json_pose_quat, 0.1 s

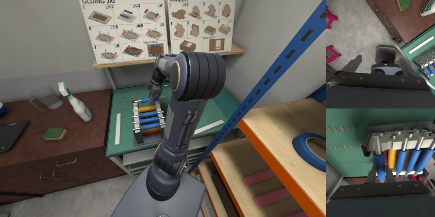R 329 -428 184, 28 22 -94, -70 71 -4, 25. L 458 146 391, 0 0 -100, 0 -100 0, 110. Base. Head -58 49. Camera 13 -67 638, 35 -56 -75, -85 -53 0
{"right": {"position": [0.329, -0.428, 0.184], "rotation": [0.172, -0.378, 0.908, 0.048], "gripper": 0.025}, "left": {"position": [0.458, 0.146, 0.391], "rotation": [0.001, -1.000, 0.000, 0.001], "gripper": 0.110}, "base": [0.000, 0.000, 0.000], "head": [-1.011, 0.854]}

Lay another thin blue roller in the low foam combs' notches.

{"right": {"position": [0.327, -0.392, 0.174], "rotation": [0.160, -0.376, 0.911, 0.064], "gripper": 0.014}, "left": {"rotation": [0.000, -1.000, 0.000, 0.001]}, "head": [-1.008, 0.852]}
